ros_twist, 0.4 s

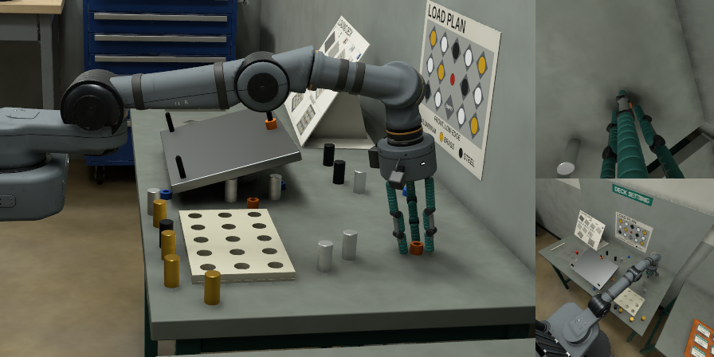R 787 -110 843, 20 -1 -98, 96 23 19, 38. Base. Camera 234 -1539 1483, 18 93 -33, 98 -17 5

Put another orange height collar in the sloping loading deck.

twist: {linear: {x: 0.000, y: 0.000, z: 0.000}, angular: {x: 0.00, y: 0.00, z: 0.00}}
gripper: {position: 0.015}
cmd_vel: {linear: {x: 0.000, y: 0.000}, angular: {z: 0.000}}
